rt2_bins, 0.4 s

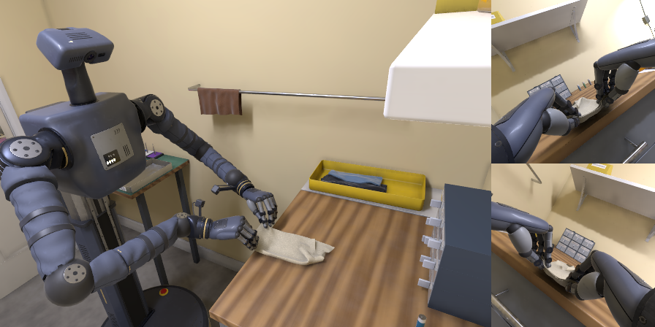R 558 37 172, 60 31 -73, 74 13 66, 0, tips 15 38 125, 21 50 125, 3 47 125, -13 47 122, -28 49 110. L 566 115 172, 52 -44 -74, -70 28 -66, 0, tips 14 -42 124, 23 -52 126, 5 -50 125, -12 -47 122, -27 -49 109. Base. Camera 860 -591 768, -40 81 -44, 91 40 -8

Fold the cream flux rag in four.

0 134 127 153 125 137 130 254 128 128 128 128 128 128 128 128 128 128 128 128 128 128 128 133 127 152 133 137 127 255 128 128 128 128 128 128 128 128 128 128 128 128 128 128 128 128 128 128
